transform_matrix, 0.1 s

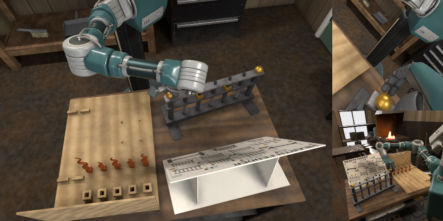R 475 -247 196, 0 0 -100, -93 36 0, 34, tips 14 22 124, 23 71 125, 7 72 125, -10 40 65, -22 40 59. Base. Camera 799 -569 823, -39 36 -85, 72 70 -4
matrix: -0.359 -0.933 -0.002 0.475 -0.933 0.359 0.004 -0.247 -0.003 0.004 -1.000 0.196; gripper: 0.034; thumb: 0.014 0.022 0.124; index: 0.023 0.071 0.125; middle: 0.007 0.072 0.125; ring: -0.010 0.040 0.065; little: -0.022 0.040 0.059
base: 0.000 0.000 0.000

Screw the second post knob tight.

matrix: -0.319 -0.948 -0.001 0.474 -0.948 0.319 -0.004 -0.248 0.004 0.000 -1.000 0.197; middle: 0.007 0.071 0.125; little: -0.021 0.040 0.059
